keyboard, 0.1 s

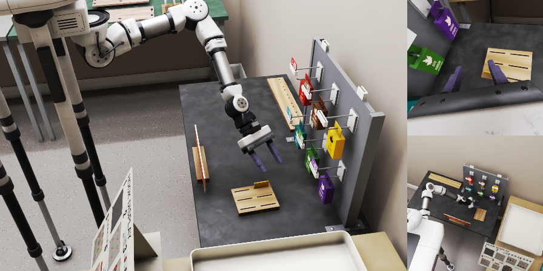R 178 945 1023, 47 66 -59, -82 7 -57, 58. Base. Camera 1769, -3 62 78, 100 5 0

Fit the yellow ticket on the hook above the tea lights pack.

> a5 f4 w5 i1 e4 j1
